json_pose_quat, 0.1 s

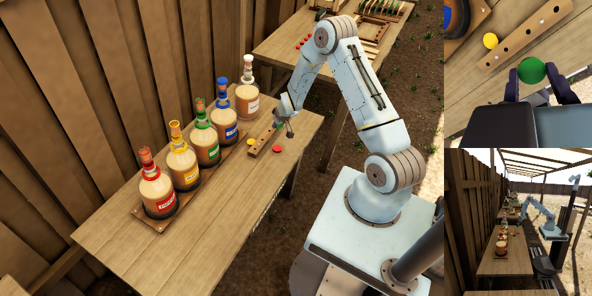R 513 -254 132, 33 -15 -93, -41 -91 0, 41. Base. Camera 146 667 1050, 39 -55 -74, -83 -56 -3
{"arm": {"position": [0.513, -0.254, 0.132], "rotation": [0.040, 0.961, -0.207, 0.180], "gripper": 0.041}, "base": [0.000, 0.000, 0.000]}

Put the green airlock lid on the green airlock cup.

{"arm": {"position": [0.535, -0.227, 0.172], "rotation": [0.041, 0.962, -0.194, 0.189], "gripper": 0.028}}
